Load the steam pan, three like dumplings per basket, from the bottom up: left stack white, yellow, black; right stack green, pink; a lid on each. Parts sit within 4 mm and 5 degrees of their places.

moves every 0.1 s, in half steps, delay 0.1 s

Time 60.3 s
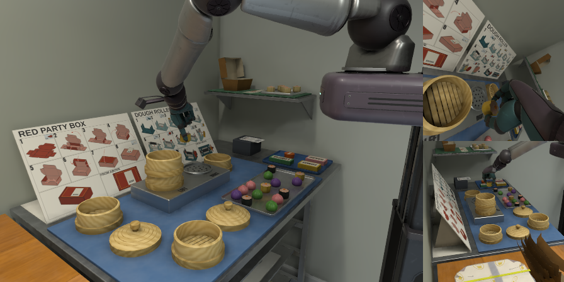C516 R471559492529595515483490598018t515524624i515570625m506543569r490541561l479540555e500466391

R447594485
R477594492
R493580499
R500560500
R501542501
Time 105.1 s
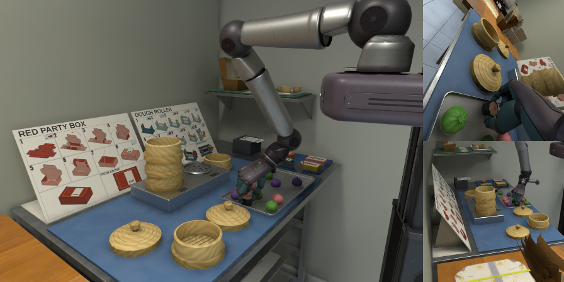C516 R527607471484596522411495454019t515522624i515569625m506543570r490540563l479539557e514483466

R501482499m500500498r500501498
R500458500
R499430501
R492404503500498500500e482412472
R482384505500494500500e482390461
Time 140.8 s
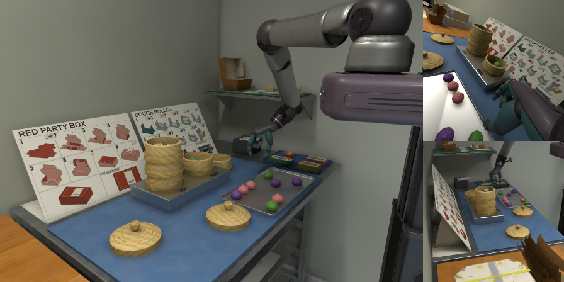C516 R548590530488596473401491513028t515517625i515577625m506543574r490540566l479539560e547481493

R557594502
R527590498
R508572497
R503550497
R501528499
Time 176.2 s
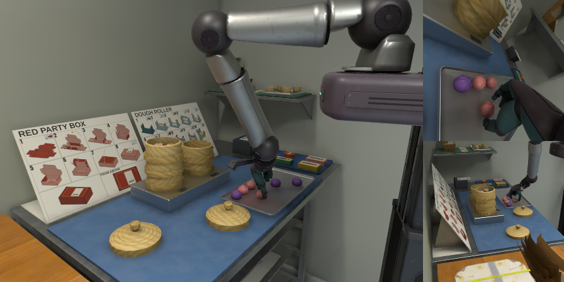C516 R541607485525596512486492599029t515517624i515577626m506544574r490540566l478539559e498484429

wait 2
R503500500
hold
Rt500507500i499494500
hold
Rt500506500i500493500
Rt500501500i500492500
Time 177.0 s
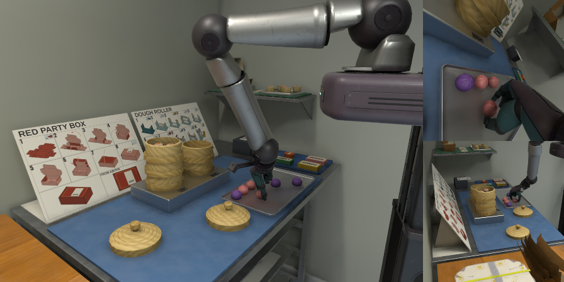C516 R541608485525596512486492599021t515522625i515572626m506543574r490540566l478539559e498484429

Rt500504499i501494499m500500499r500500499
Rm500500497r500500498l501501498
Rt501506499r500500497
Rm500500497r500500497l501500497
R503492500m500500497l500500498
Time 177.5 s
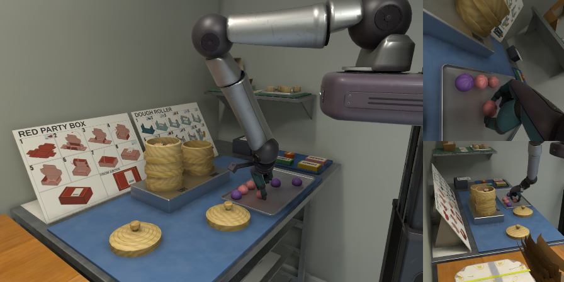C516 R541608485525596512486492599020t515522624i515570626m506543572r490540564l479540558e498484429

R503480500
R500454503t500504499r500501498l500501499
R496424504
R482402516
R461392532
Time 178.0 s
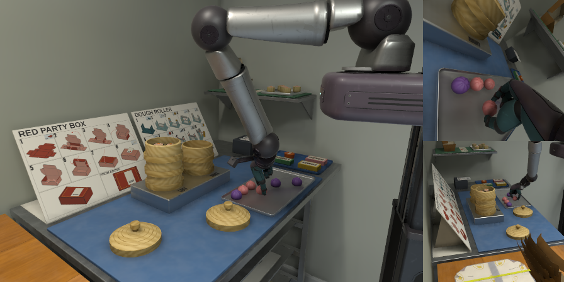C516 R541602486525596512486492599019t515523624i515570626m506543569r490541561l479540555e498478429

R437396551
R421404562
R408414570t500504500i500495499
R404422574
R400428575
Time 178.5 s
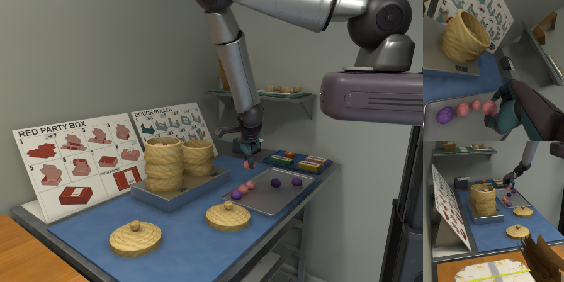C516 R528582495525596512486492599018t515523624i515569626m506543569r490541561l479541555e499458424

R398430577
R397434578
R395438580
R394446581
R391458584
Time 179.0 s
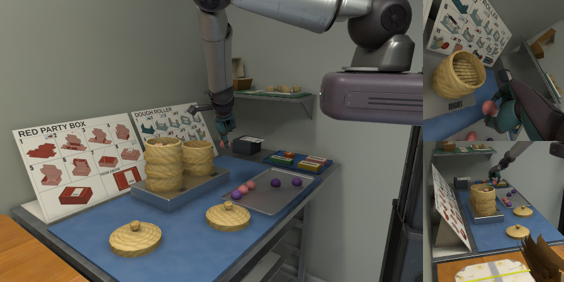C516 R507568511525596511486492599018t515523625i515569625m506543569r490541561l479541555e497462412

R404492574
R430542555
R462576533
R486584514
R497572506
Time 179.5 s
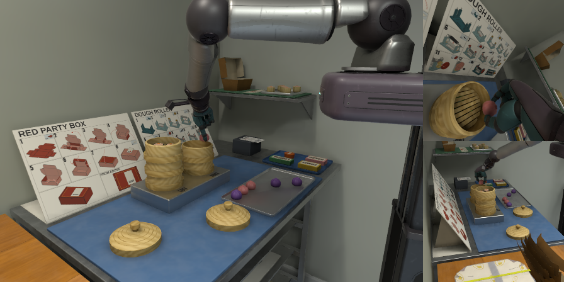C516 R489571525525596511486492599018t515524625i515569625m506543569r490541561l479541555e496482416

R501558501
R501540499
R503522500
hold
hold
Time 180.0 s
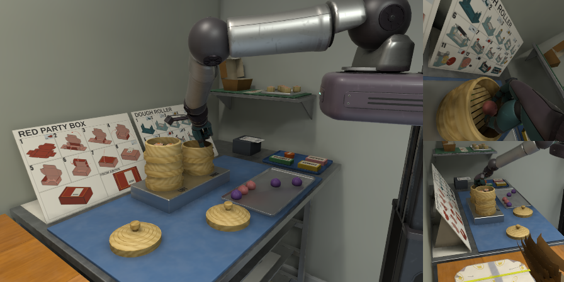C516 R489581525525596512486492599018t515524625i515569625m506543569r490541561l479541555e497488417

hold
Rt500503499i501497499
R503496500t500501500i500499500
Rt500499500i500501500
R501490499t500497500i500503500
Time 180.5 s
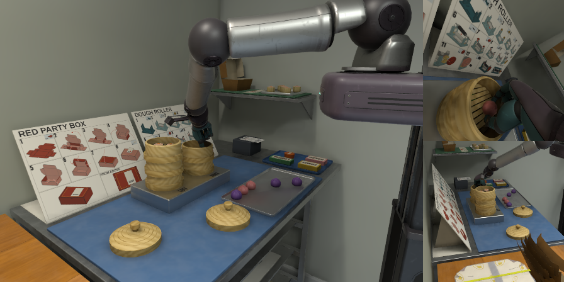C516 R489581525525596512486492599019t515523625i515570625m506543569r490541561l479541555e497488417

R501476499t500495500i500505500
R503454500t500494500i500507500m500500502r500500502l500500502
R513424496499498501500t500496500i500505500m500500504r500499503
R527406490497494506500m500500504r500499504
R551422482495490511500m500500503l500500501
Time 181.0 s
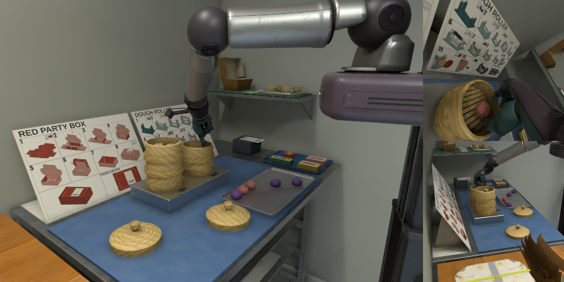C516 R489573525524596511486492599028t515517625i515577625m506543572r491540563l479541557e496482416

R572452475492486514500l500499501
R586482469489482517500m500500501r500500501
R587496464490480519500l500499501
R584500464491478521500e645346704
R581504462492476526500l500500501e649400680
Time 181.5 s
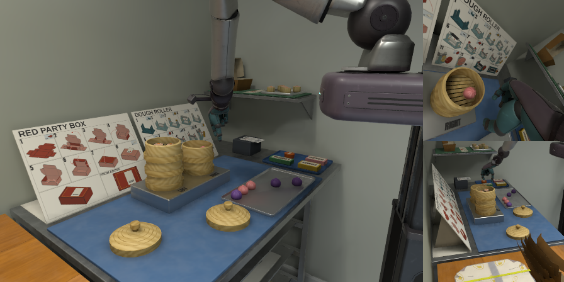C516 R506566519512599507475496597029t515517624i515577625m506543574r491540566l478539559e512439445

R585516457489474528500e653446670
R595530453486472531500e664480667
R600550451484470534500e672520668
R601568453484468537500e674558659
R588590457482468539500e668598645
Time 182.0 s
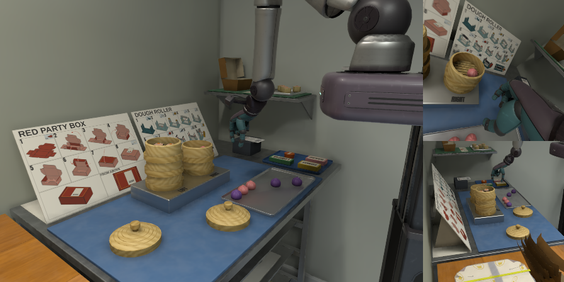C516 R522571511494600501459496591029t515516624i515577625m506543574r491540566l478540559e537432472

R576606465482470536500e656626623
R556622473484474531500
R539632482486478526500
R524626487
R513610490495492509500
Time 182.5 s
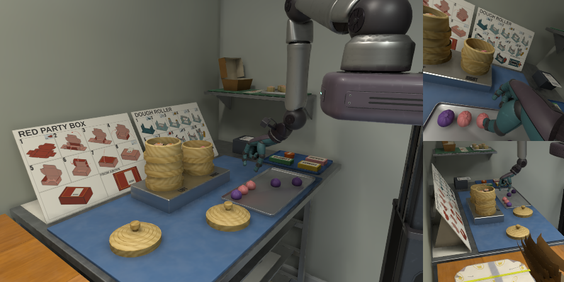C516 R534596505472595487442494581029t515516624i515577625m506543574r491540566l478540559e568462498

R506582494
R504560496
R503536497
hold
hold
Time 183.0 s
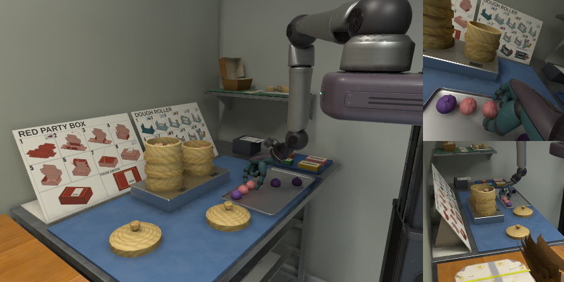C516 R535608505470594485441494581029t515516624i515577625m506543574r491540566l478540559e570474500

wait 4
R500498497
hold
hold
R500498497t500505500i500495500
hold
Rt500505500i500495500
Rt500505500i500495500
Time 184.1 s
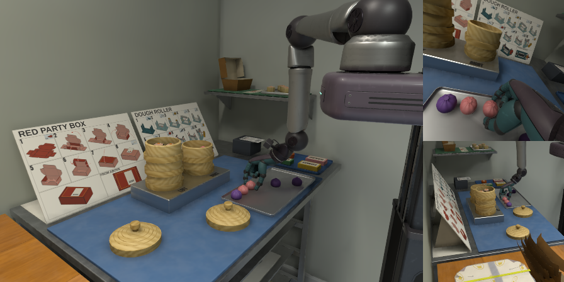C516 R534608504471594485441494581023t515521625i515573625m506543574r491540566l478540559e569475500

Ri500495500
Rt500502499i500497499
Rt500503499i500496499m500500498r499501498l501500499
Rt500506499i500495499m500500497r500500497l501500498
Rm500500497r500500497l500500497
Rm500500497
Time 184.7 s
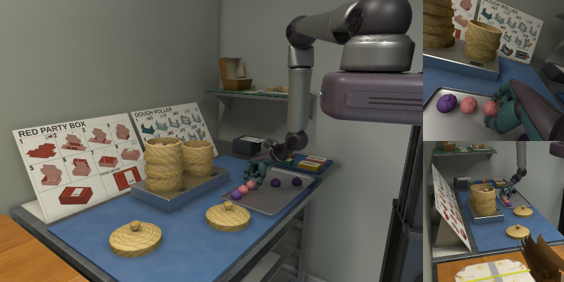C516 R534608504471594485441494581019t515523624i515571625m506543571r490540563l479540557e569475500

R501492499
R501482499t500504499i501495499m500500498r500501498l501500499
R500460497
R499434499500496500500
R493410499500488500500
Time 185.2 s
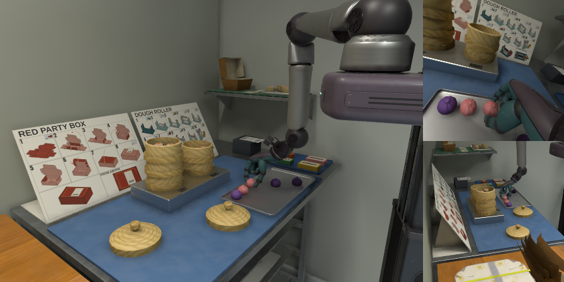C516 R534603504471594485441494580018t515523624i515570625m506543568r490541561l479540555e569470499

R486396503500474500500
R472392506500464500500
R459396511500456500500
R445404514500454500500
R434414517500452500500
